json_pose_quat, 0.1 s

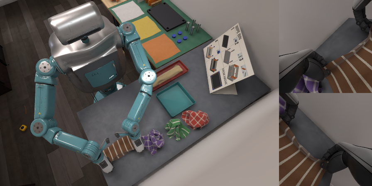R 625 -222 789, -14 0 -99, 99 1 -14, 0, tips 17 42 123, 23 57 125, 5 56 124. L 624 -28 787, -14 0 -99, -99 -1 14, 0, tips 16 -42 122, 21 -56 125, 5 -57 124. Base. Camera 757 -40 1781, -40 19 -90, 51 86 -5
{"right": {"position": [0.625, -0.222, 0.789], "rotation": [0.048, -0.703, -0.708, 0.048], "gripper": 0.000, "thumb": [0.017, 0.042, 0.123], "index": [0.023, 0.057, 0.125], "middle": [0.005, 0.056, 0.124]}, "left": {"position": [0.624, -0.028, 0.787], "rotation": [0.049, 0.708, -0.702, -0.050], "gripper": 0.000, "thumb": [0.016, -0.042, 0.122], "index": [0.021, -0.056, 0.125], "middle": [0.005, -0.057, 0.124]}, "base": [0.000, 0.000, 0.000]}

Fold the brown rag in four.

{"right": {"position": [0.629, -0.222, 0.789], "rotation": [0.040, -0.704, -0.708, 0.040], "thumb": [0.016, 0.050, 0.119], "index": [0.021, 0.050, 0.122], "middle": [0.004, 0.054, 0.123]}, "left": {"position": [0.629, -0.028, 0.787], "rotation": [0.041, 0.709, -0.703, -0.042], "thumb": [0.017, -0.050, 0.120], "index": [0.021, -0.050, 0.122], "middle": [0.005, -0.055, 0.123]}}
